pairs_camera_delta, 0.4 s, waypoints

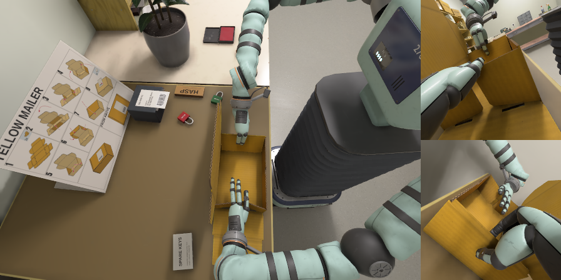R 104 0 686, 5 58 82, -14 81 -57, 7, tips 13 25 103, 14 50 103, 5 41 57. L 104 206 641, 36 -3 93, 24 97 -6, 24, tips 41 -88 62, 22 -121 81, 4 -129 86. Base. Camera 680, -7 -43 -90

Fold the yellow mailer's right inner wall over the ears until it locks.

R: position x=-1 y=-2 z=-1 rotation rx=-8.7 ry=-0.7 rz=+0.8 grip=-7 thumb thumb_x=+4 thumb_y=+31 thumb_z=-15 index index_x=+5 index_y=-23 index_z=-13 middle middle_x=+0 middle_y=-1 middle_z=-1 | L: position x=+1 y=+1 z=+2 rotation rx=+0.0 ry=+0.4 rz=-0.3 grip=+1 thumb thumb_x=+2 thumb_y=+1 thumb_z=+1 index index_x=+0 index_y=+0 index_z=+0 middle middle_x=-1 middle_y=+0 middle_z=+0 | base forward=+0 left=+0 turn_left=+0.0
